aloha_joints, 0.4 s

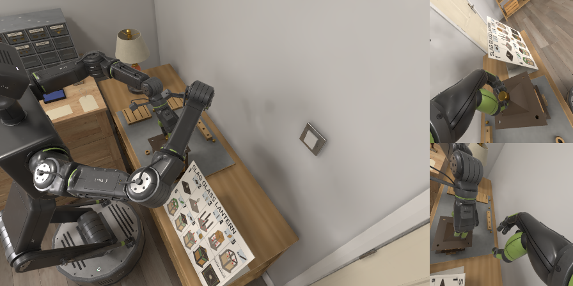R joints 121 55 -99 82 -61 74 160, 522 -261 433, 0 1 -100, 65 76 1, 41, tips 15 19 124, 24 75 126, 6 75 125, -10 41 66, -22 39 59. L joints 92 2 -86 75 98 -60 -13, 454 -164 261, 0 5 -100, -8 100 5, 17, tips 15 -31 124, 24 -63 125, 6 -63 125, -10 -41 58, -21 -38 54. Torso joints 429. Base. Camera 101 -791 1130, 44 43 -78, 77 -64 8
[1.610, 0.027, -1.509, 1.317, 1.717, -1.055, -0.235, 0.18, 0.015, -0.031, 0.124, 0.024, -0.063, 0.125, 0.006, -0.063, 0.125, -0.010, -0.041, 0.058, -0.021, -0.038, 0.054, 2.115, 0.952, -1.721, 1.432, -1.065, 1.293, 2.786, 0.43, 0.015, 0.019, 0.124, 0.024, 0.075, 0.126, 0.006, 0.075, 0.125, -0.010, 0.041, 0.066, -0.022, 0.039, 0.059, 0.429, 0.000, 0.000, 0.000]

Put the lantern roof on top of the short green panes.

[1.609, 0.029, -1.510, 1.322, 1.715, -1.057, -0.233, 0.03, 0.017, -0.055, 0.116, 0.022, -0.052, 0.122, 0.005, -0.052, 0.121, -0.010, -0.041, 0.057, -0.020, -0.038, 0.055, 2.115, 0.953, -1.721, 1.433, -1.065, 1.293, 2.787, 0.43, 0.014, 0.019, 0.124, 0.024, 0.075, 0.126, 0.006, 0.075, 0.125, -0.010, 0.041, 0.066, -0.021, 0.039, 0.058, 0.429, 0.000, 0.000, 0.001]
